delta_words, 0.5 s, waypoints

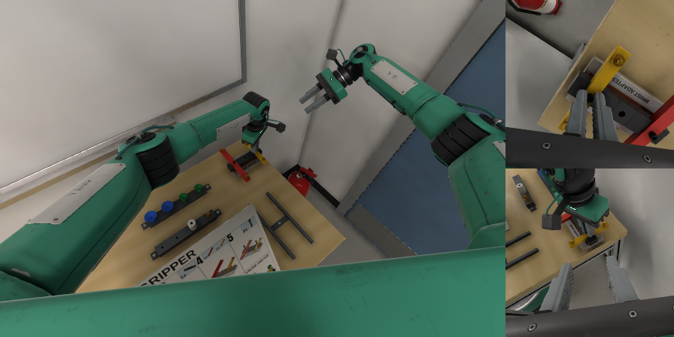R 180 513 620, -75 64 -19, -25 -1 97, 40. L 8 683 570, 0 100 1, -48 1 -88, 8. Base. Camera 742, 0 82 57, 100 0 0

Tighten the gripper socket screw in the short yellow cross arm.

R right 0 L right 1 near 1 cw 65 tipleft 1 close 8 B500500500
